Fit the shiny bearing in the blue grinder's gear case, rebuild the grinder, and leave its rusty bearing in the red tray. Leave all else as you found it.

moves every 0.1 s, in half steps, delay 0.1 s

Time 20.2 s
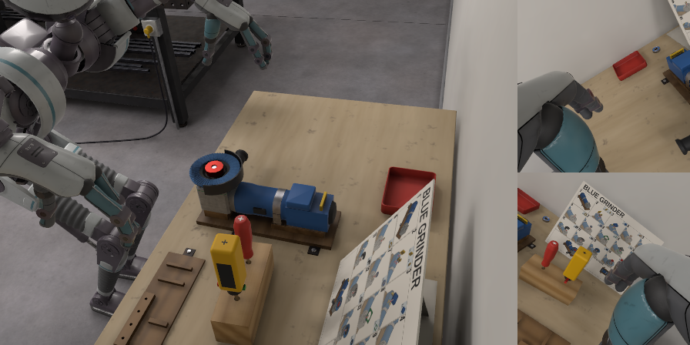C540 R424622379500600499597500475119t521486652i530630654m506630655e308635392 L473632521500600500403501525119t522514652i530370654m506370654e465599640

hold
B503497500
B512491500
B523483500
B533476500
B538471501
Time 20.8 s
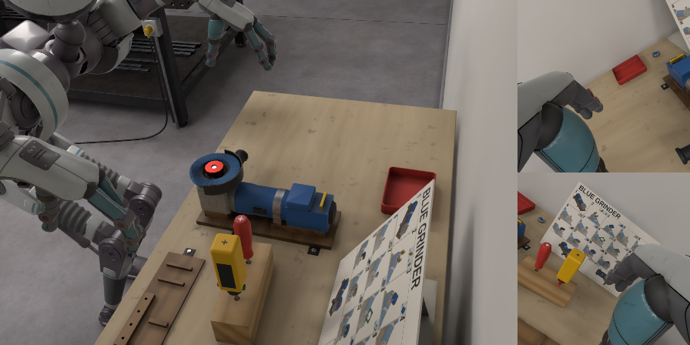C540 R428621374501600499597499475119t521486652i530630654m506630655e311636387 L477631515501600499403501525119t522514652i530370654m506370654e469599635

B538471501
B534474500
B526480500
B516488500
hold
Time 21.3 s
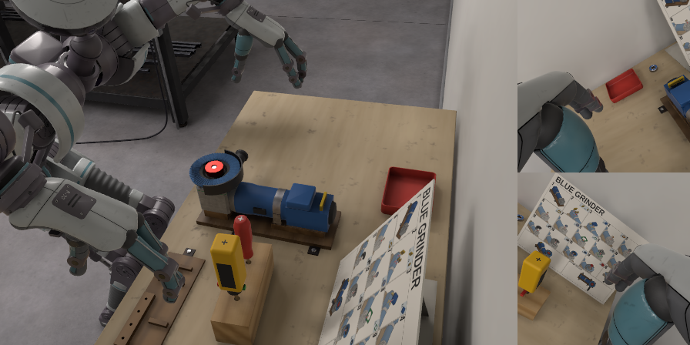C540 R444623355500600500597500475119t521486652i530630654m506630655e326635368 L493632496500600500403500524119t522514652i530370654m506370654e483599617

hold
hold
hold
hold
hold
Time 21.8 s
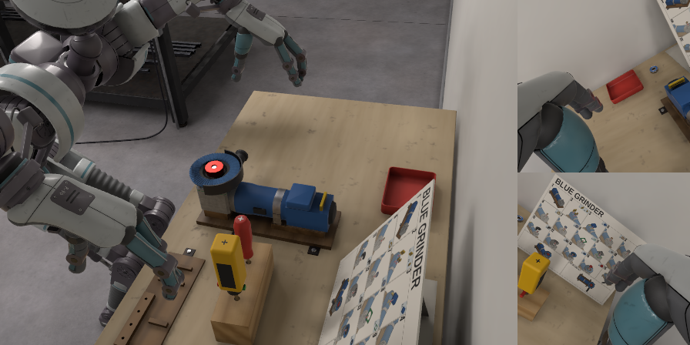C540 R443622356500600499597500475119t521486652i530630654m506630655e327635367 L492632497501600499403501524119t522514652i530370654m506370654e484599616

hold
hold
hold
hold
hold
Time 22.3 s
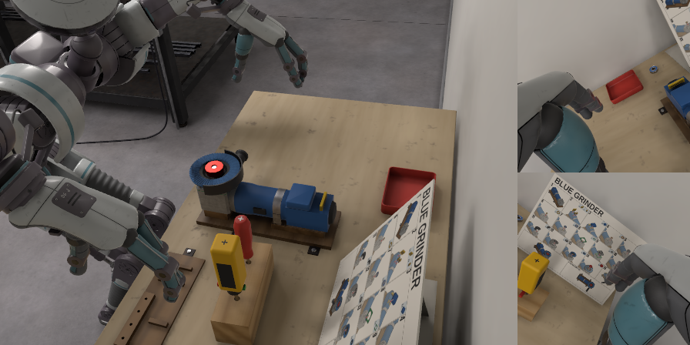C540 R443622355500600499597500475119t521486652i530630654m506630655e327635367 L493632496500600499403501524119t522514652i530370654m506370654e484599615

Li501500500
Li502500500m501500500
Li503500500m502500500
Lm503500500
Li502500500
hold
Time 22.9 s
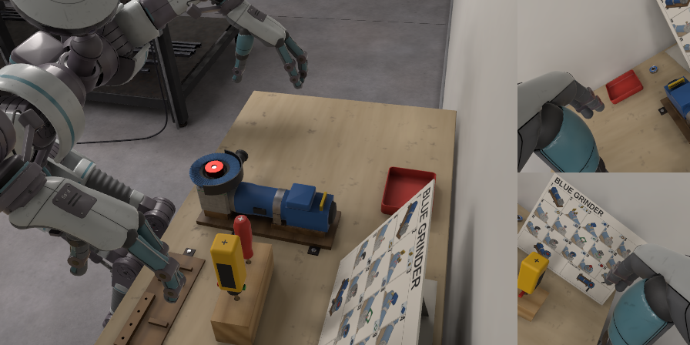C540 R443622355500600499597500475119t521486652i530630654m506630655e327635367 L493632496500600499403501524119t521514652i533371654m508370654e484599615

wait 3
Ri501500500
Ri502500500m501500500
Ri503500500m503500500
hold
hold
Rm501500500
Ri501500500
hold
L494502494500510500500t500498501i500505501m500503500
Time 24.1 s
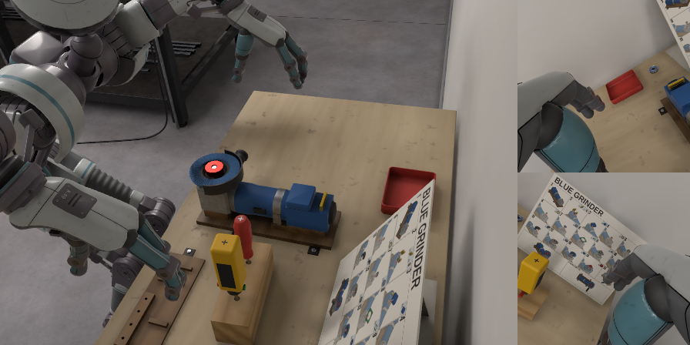C540 R443622355500600499597500475119t521486652i533629654m509630655e327635367 L493632496500600499403501524119t521514652i534371654m509370654e484599615

L481508478500538500500t500494501i500509501m500506500
L469514466500560500500t500491501i500511500m500509500
L465516461500570500500t500489501i500511500m500511500e513544509
L462516459499574502500t500489501i500510500m500511500e514546504
L462516459498574503500i500510500m500511500e516550498
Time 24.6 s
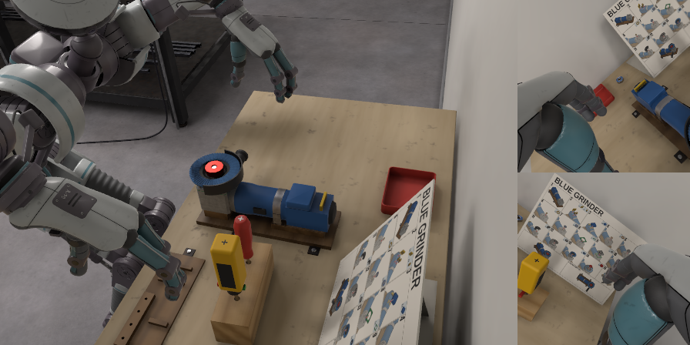C540 R443622355500600499597500475119t521486652i534629654m509630655e327636367 L487634490501600500419501559105t522506653i534383654m509379654e487606616

L462516459496574502500i500511500m500511500e516552489
L463516457497574501500t500499498i500511500m500511500e519554481
L463516457499574502500t500495499i500511500m500511500e523556465
L463516457498574503500t500492499i500511500m500511500e520556454
L463518457498574503500t500490500i500512500m500512500e520558444
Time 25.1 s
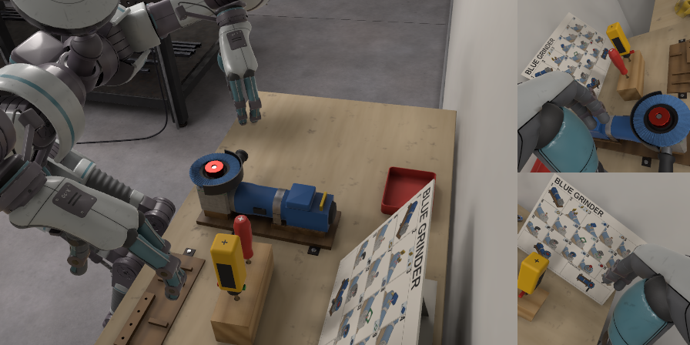C540 R443622355500600499597500475119t521486652i534629654m509630655e327635367 L477639479501600500476500597078t522496654i533400655m509396654e491619611

L462516456499576502500t500489500i500505500m500512500e518554431
L462518456499576502500t500489500i500505500m500505500e515552417
L463516457499574502500t500489500m500504500e511546409
L463516457499572502500t500489500e506538406
L465516458499570502500t500494499i500504499m500505499
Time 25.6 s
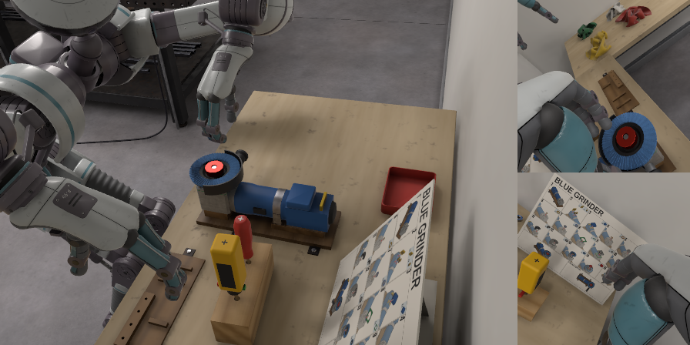C540 R443622355500600499597500475119t521486652i534629654m509630655e327635367 L467643467500600499544501590050t522481653i533411655m509409654e496632592

L469512466502558501500t500501500i501500500m500501500
L483506482502530501500t499500500i500499500
L496500495500508500500t500495500i500501500m500502500
L501500503t501479496i499509498m500509497
Lt500498500i500499500m500499500
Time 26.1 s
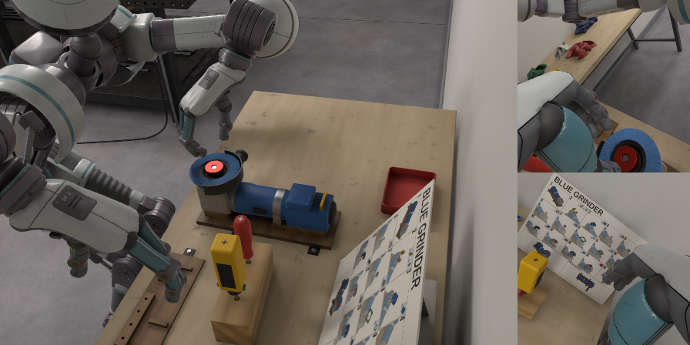C540 R443622355500600499597500475119t521486652i534629654m509630655e327635367 L461646460499600499576502565043t521475653i534412654m509412654e496638575

Li500497501
hold
hold
hold
hold
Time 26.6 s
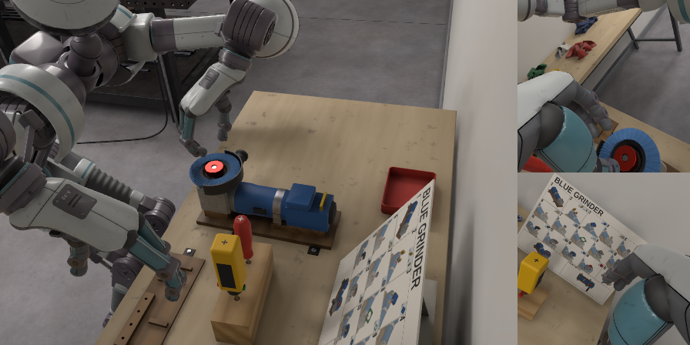C540 R443622355500600499597500475119t521486652i534629654m509630655e327635367 L461646460499600499576502565041t521472653i534411655m509411654e496638575

hold
hold
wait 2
L500508500500536500500
L500516500500572500500e490518430
L500524496502590501500e486480425
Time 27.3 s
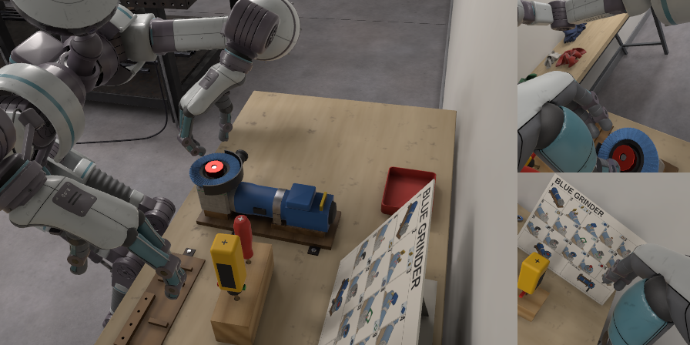C540 R443622356500600499597500475119t521486652i534629654m509630655e327635367 L461647461499600499586502550041t521473653i534411655m509411654e495639572

L499522497503598499500e482436432
L498520499501600498500e476410430
L498520499501600498500e469406433
Re501500498 L498520499501600498500e461396432
L498522499503600499500e454392435
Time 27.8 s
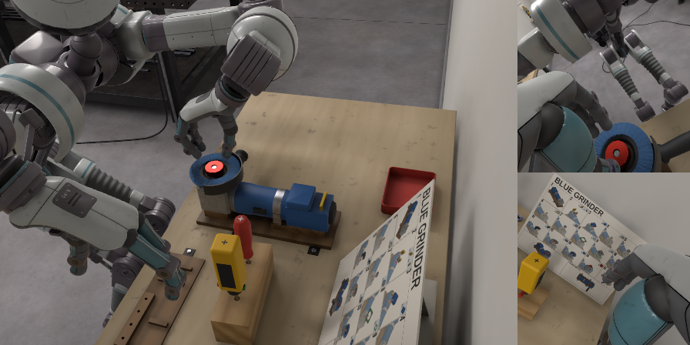C540 R443622355500600499597500475119t521486652i534629654m509630655e327635367 L461653460499600500593501463041t521473653i534411655m509411654e490625554

L500522500503592499500e448386448
L500520500501578498500e445386460
L502520501501548498500e464432475
L501524503t500498500i500503500m500501500e487480487
L503520502t500499500i500501500
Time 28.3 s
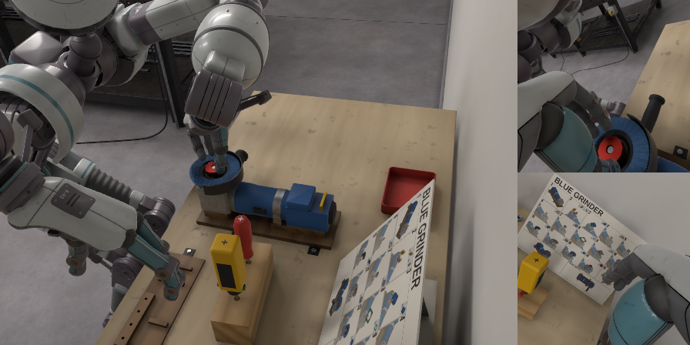C540 R443622355500600499597500475119t521486652i534629654m509630655e327635367 L460659460499600501551502414041t521473653i534411655m509411654e479600542

L503512499t501490499i500505499m500504499
L500510500t500499500i500502500m500501500
L498512499t500496500i500505500m500504500
L500512500t500502500i500504500m500503500
L500514500500496500500i501500500m500504500
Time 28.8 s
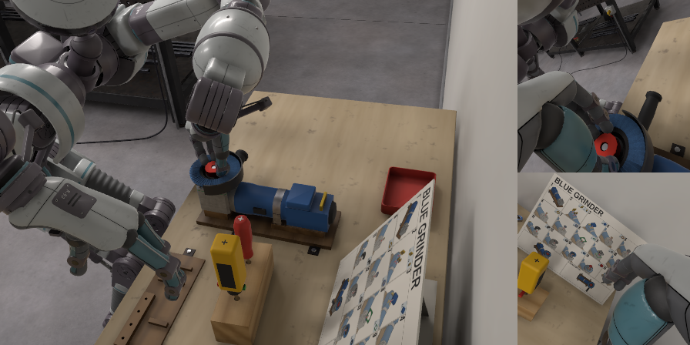C540 R443622355500600499597500475119t521486652i534629654m509630655e327636367 L460662460500600501551501414032t522468653i534417655m509414654e479601542

L500514500500472500500t500488498i499506499m500504499e520538513
L501514498500444500500t502470491i498513496m500511496e528542530
L503514499499416502500t505456483i497521493m499518492e529520552
L500514500500396500500t508457483m499520492e527498577
L498512499500386500500t510459484e526488597
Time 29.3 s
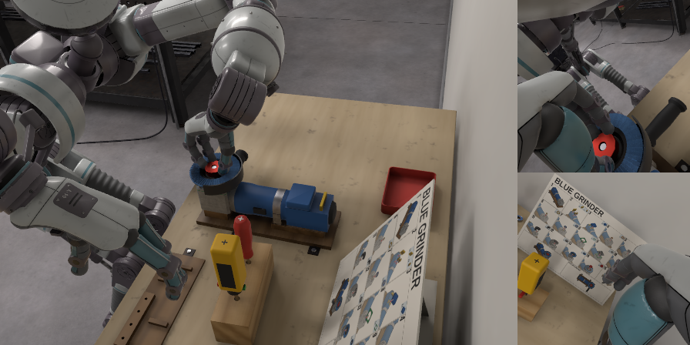C540 R444622355500600499597500475119t521486652i534629654m509630655e327636367 L461662461500600501585501447028t515466652i534420654m510414654e483605548

L499514497499384502500e521480611
L501514498499384502500e514472616
L503514499499386502500t506468489i497515495m498516495e499454616
L503516499497386501500t502489498i499505499m499506499e484436611
L504516498497388501500t499501500i500501500m501500500e463414595
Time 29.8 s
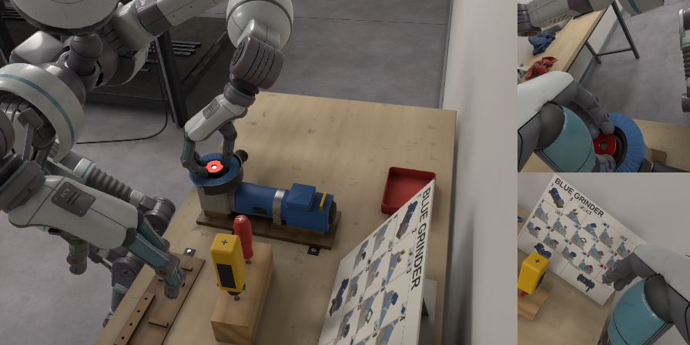C540 R443622356500600499597500475119t521486652i534629654m509630655e327636367 L460662461500600501588500547028t518466652i535419654m509414654e486595576

L506516499497402501500t499500500i500501500m501500500e449404565
L507516500497418501500e447414542
L507516500497428501500t505499501i498501500m498500501e449426524
L509516501497438501500t506485497i497508498m498506499e450434511
L508516503500450500500t507469491i497516495m498513496e468458506
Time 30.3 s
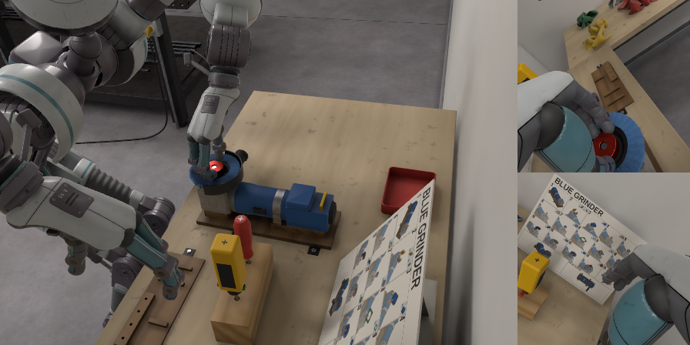C540 R443622355500600499597500475119t521486652i534629654m509630655e327636367 L459662460500600499527501596030t518467652i535418655m510414653e473571591

L506516502500456500500t507457483i496524492m498520493e488486507
L506516502500458500500m499520493e498500506
L506516502500458500500e501502503
L506516502500454500500e499500497
L508518503501450498500e499498490
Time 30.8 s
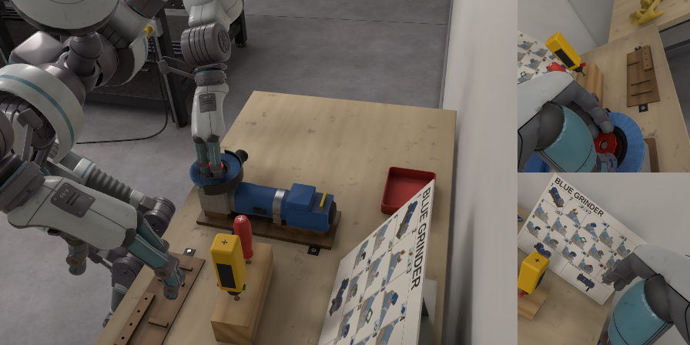C540 R443622355500600499597500475119t521486652i534629654m509630655e327636367 L459662460500600499487501599028t521464652i534417655m509414653e468566593

L508518503501446498500e504502483
L508518503501444498500e513514480
L508518503501440498500e524530473
L508518503501426498500e527534451
L508518503501412498500e499502423
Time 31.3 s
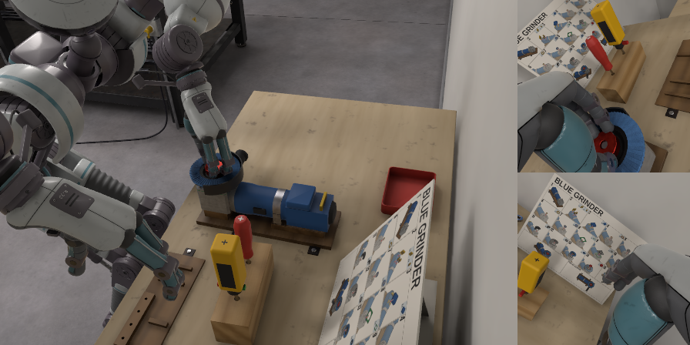C540 R443622355500600499597500475119t521486652i534629654m509630655e327636367 L459661460501600499439501579028t522464652i534417655m509414653e470568589

L508518503501404498500e466468402
L508518503502400497500e474488393
L508516503502398497500t503463486i497521493m499516494e514546393
L509514504504398498500t502468488i497519494m499514495e536580395
L509512504504396498500t502473491i497516495m499512496e515560398
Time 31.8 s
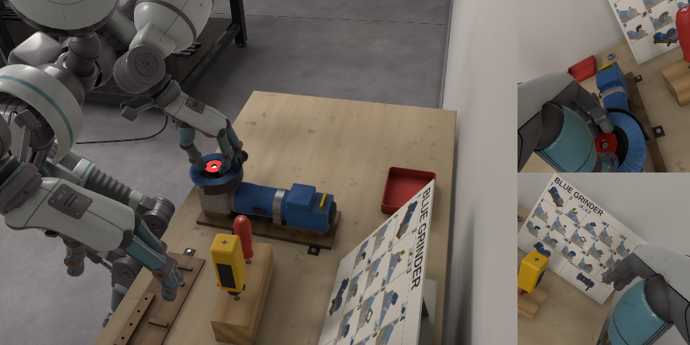C540 R442622355500600499597500475119t521486652i534629654m509630655e327636367 L459661459501600499400501502028t523465653i535417655m509415653e469570566

L505508503504396498500t501474492i497515496m499510497e501548406
L502506504505400496500i498513496e500548419
L504504505504412498500t502474492
L504502505504432498500m500509497
L502502504504462498500
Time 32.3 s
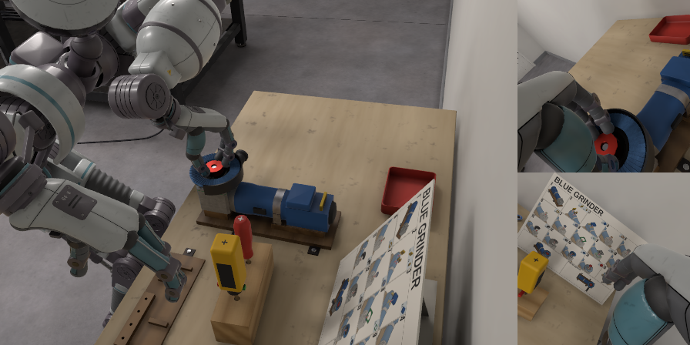C540 R443622355500600499597500475119t521486652i534629654m509630655e327636367 L460661459500600500435500424029t522467653i534419654m508416653e471583545

Lt503471491i498514496m500510496
hold
hold
L501500506t502479495i498510498m500507498
L501498506t500494499i499503500m500502500
L502496504t500501500i500499500m500499500
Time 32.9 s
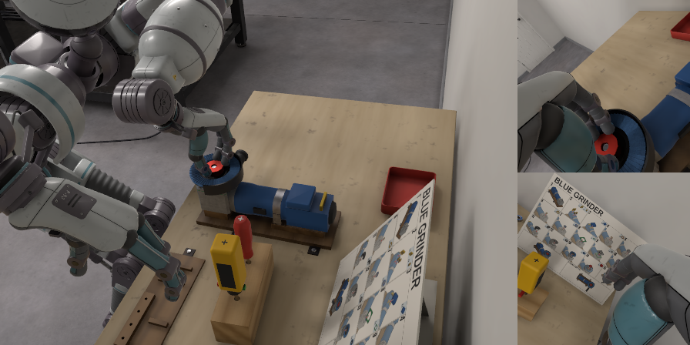C540 R443622355500600499597500475119t521486652i534629654m509630655e327636367 L460661459501600501443501418029t522467653i535419655m509417653e470584542

L501494503501502498500
L501494503500526500500t500500499i500498499m500498500
L501498503500554500500m500498500
L500500504500578500500t500503500i500496500m500496500e516492549
L498502503499596502500m500497500
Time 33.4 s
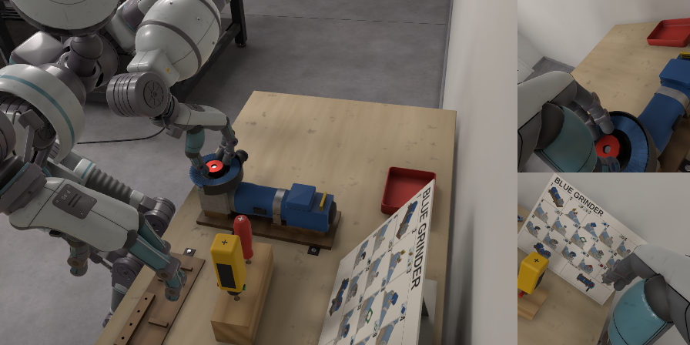C540 R443622355500600499597500475119t521486652i534629654m509630655e327636367 L460660460501600501423502436033t522470652i535418654m509415653e471583545

L498500503499606502500m500499500e532502587
L501500503499608502500i500497500
L501500503499608502500m500500501e543528611
L499500502497604501500i499498500
L499498502496590502500e537546602
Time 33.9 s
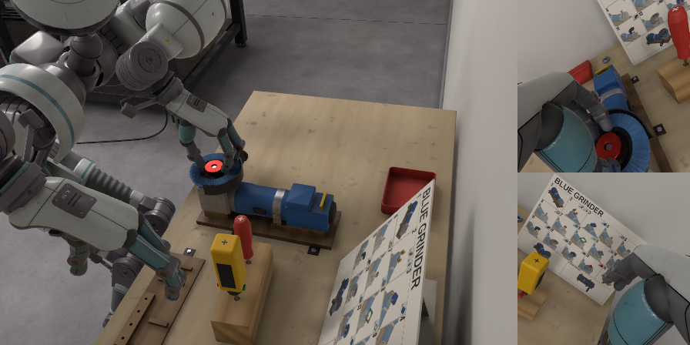C540 R443622355500600499597500475119t521486652i534629654m509630655e327636367 L460660460502600501404501528039t522472653i535413654m509412654e480586568

L501500503496570500500
L499498502489538491500
L496496502482514484500
L498498499482502484500
L503502492487500487500t499500500
